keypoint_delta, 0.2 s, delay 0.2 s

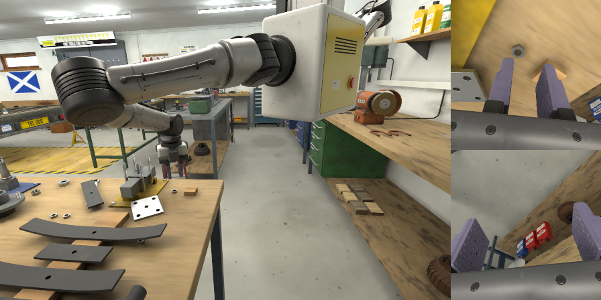R 381 47 1228, 0 100 0, 72 0 69, 94. L -189 312 733, 0 100 0, 95 0 31, 28. Base. Camera 383, -1 30 95, 100 4 0

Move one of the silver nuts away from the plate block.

R500500500 L495511491499501500499501501 B500500500
